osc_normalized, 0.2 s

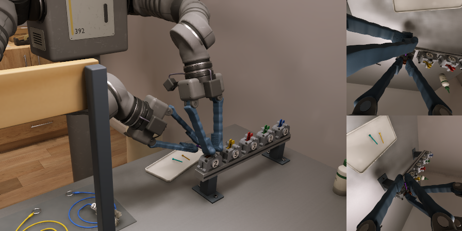R 662 -81 113, 33 76 -56, 9 57 82, 4. L 721 -84 128, 34 -3 -94, 10 100 0, 8. Camera 1105 -600 477, -65 65 -39, 70 71 3

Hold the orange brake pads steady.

[0.018, 0.000, 0.000, 0.000, 0.000, 0.000, 1.00, 0.000, 0.000, 0.000, 0.000, 0.000, 0.000, 0.87]
